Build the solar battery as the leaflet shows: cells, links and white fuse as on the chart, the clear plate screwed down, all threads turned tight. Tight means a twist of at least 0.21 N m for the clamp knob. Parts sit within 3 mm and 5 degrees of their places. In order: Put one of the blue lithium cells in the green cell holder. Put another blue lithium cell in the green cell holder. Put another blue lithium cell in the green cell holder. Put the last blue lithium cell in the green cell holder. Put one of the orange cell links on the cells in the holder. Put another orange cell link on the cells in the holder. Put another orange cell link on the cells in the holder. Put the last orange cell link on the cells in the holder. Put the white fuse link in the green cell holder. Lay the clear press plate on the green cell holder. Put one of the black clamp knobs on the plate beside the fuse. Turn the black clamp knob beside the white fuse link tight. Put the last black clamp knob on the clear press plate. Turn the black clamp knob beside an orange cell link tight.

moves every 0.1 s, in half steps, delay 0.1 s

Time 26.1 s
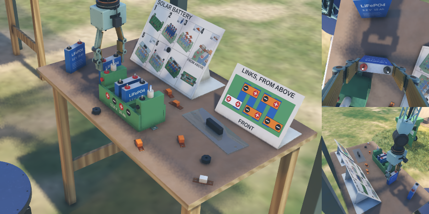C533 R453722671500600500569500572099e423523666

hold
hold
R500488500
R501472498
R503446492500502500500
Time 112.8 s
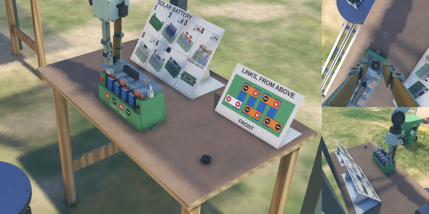C533 R459700642501600499543501590044e410508643

R500500500500422500500
R500500500500424500500
R500500500500424500500
R500500500500424500500
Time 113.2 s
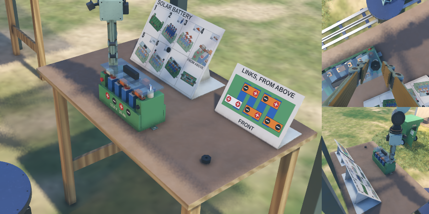C533 R459700642501600500485500599044e410508643

R500500500500422500500
R500500500500422500500
R500500500500422500500
R500500500500422500500
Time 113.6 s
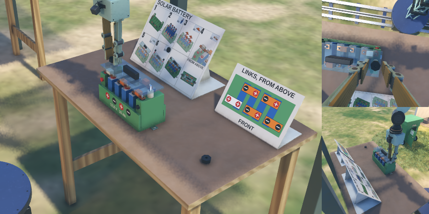C533 R459700642501600500432500573044e410508642

R500500500500422500500
R500500500500424500500
R500500500500424500500
R500500500500424500500
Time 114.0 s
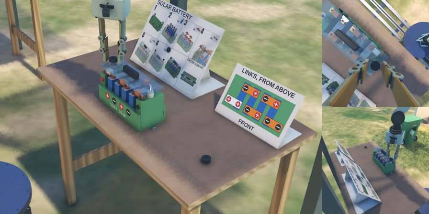C533 R459700642500600501403500522044e410508642

R500500500500422500500
R500500500500422500500
R500500500500422500500
R500500500501422498500
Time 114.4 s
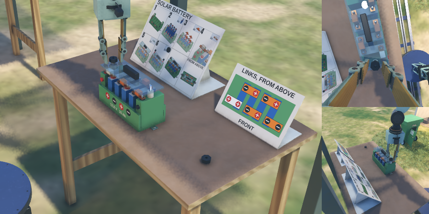C533 R459700642500600501407500464044e410508642

R500500500500422500460
R500500500500442500460
R500500500500468500460
R498500499500486500468
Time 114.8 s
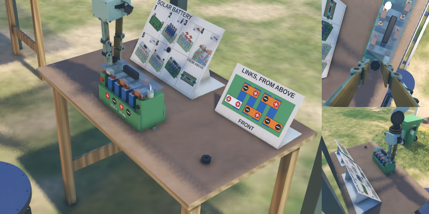C533 R459700642500600501439501421032e410508642

R498500499500498500500
R500500500500528500500
R500500500500560500500
R500500500500576500500
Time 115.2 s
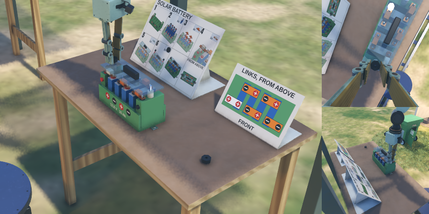C533 R459700642500600501438501422031e410508642

R500500500500580500500
R500500500500580500500
R501500498500578500500
R501500498500578500500
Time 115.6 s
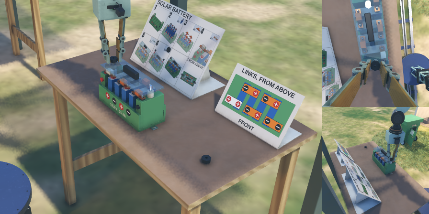C533 R459700642500600501404501470031e410508642

R500500500500578500500
R500500500500578500500
R501500498500578500500
R501500498500578500500
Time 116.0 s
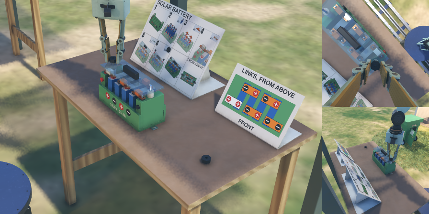C533 R459700642501600500405501530031e410508642

R501500498500578500500
R501500498500578500500
R500500500500578500500
R501500498500580500500
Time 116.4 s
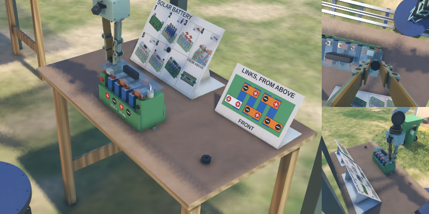C533 R459700642501600500438501578031e410508643

R501500498500578500500
R499500497500578500500
R499500497500578500500
R499500497500578500500
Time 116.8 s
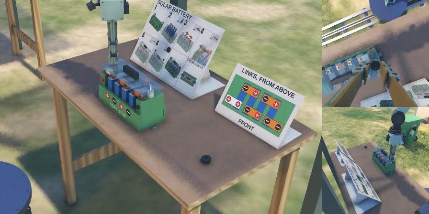C533 R459700642501600499494501600031e410508643

R499500497500578500500
R499500497500578500500
R499500497500580500500
R499500497500580500500
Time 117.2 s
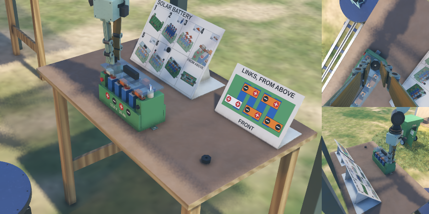C533 R459700642500600499551501586031e411508643

R499500497500580500500
R499500497500580500500
R499500497500580500500
R499500497500580500500
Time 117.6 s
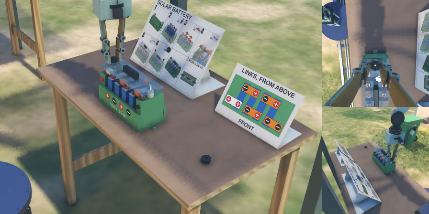C533 R459701642499600500591501540031e411509643

R498500499498582499500
R498498499498582499500
R498498499500582500500
R499498497500582500500
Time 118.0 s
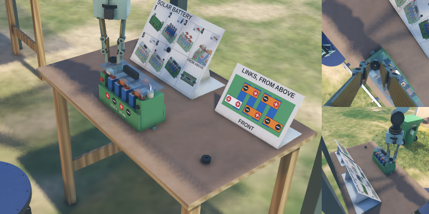C533 R459701642499600499598501479031e411509643

R499498497500582500500
R499498497499582502500
R498498499500582500500
R498498499500580500500
